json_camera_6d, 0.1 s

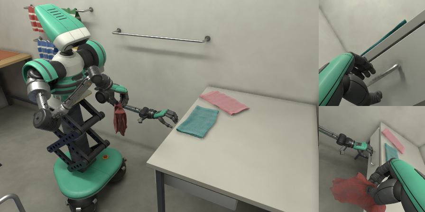R -200 -8 1179, 3 86 50, 71 -37 60, 0, tips 17 43 122, 19 61 126, 5 57 125, -12 53 122, -27 54 109. L 85 114 1522, 75 65 -9, -45 61 65, 40, tips 15 -19 124, 21 -74 125, 4 -75 125, -13 -75 121, -28 -77 109. Base. Camera 976, -4 -87 -50
{"right": {"position": [-0.200, -0.008, 1.179], "rotation": [-0.703, -0.340, 0.625, 0.711, -0.371, 0.597], "gripper": 0.000, "thumb": [0.017, 0.043, 0.122], "index": [0.019, 0.061, 0.126], "middle": [0.005, 0.057, 0.125], "ring": [-0.012, 0.053, 0.122], "little": [-0.027, 0.054, 0.109]}, "left": {"position": [0.085, 0.114, 1.522], "rotation": [-0.475, 0.450, -0.756, -0.452, 0.613, 0.648], "gripper": 0.040, "thumb": [0.015, -0.019, 0.124], "index": [0.021, -0.074, 0.125], "middle": [0.004, -0.075, 0.125], "ring": [-0.013, -0.075, 0.121], "little": [-0.028, -0.077, 0.109]}, "base": [0.000, 0.000, 0.000]}

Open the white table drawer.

{"right": {"position": [-0.200, -0.008, 1.179], "rotation": [-0.702, -0.341, 0.625, 0.711, -0.371, 0.597], "gripper": 0.000, "thumb": [0.022, 0.080, 0.099], "index": [0.019, 0.035, 0.114], "middle": [0.005, 0.046, 0.119], "ring": [-0.012, 0.054, 0.122], "little": [-0.027, 0.054, 0.109]}, "left": {"position": [0.088, 0.117, 1.523], "rotation": [-0.474, 0.450, -0.756, -0.451, 0.614, 0.648], "gripper": 0.040, "thumb": [0.015, -0.019, 0.124], "index": [0.021, -0.073, 0.125], "middle": [0.004, -0.075, 0.125], "ring": [-0.013, -0.074, 0.121], "little": [-0.028, -0.076, 0.109]}, "base": [0.000, 0.000, 0.000]}
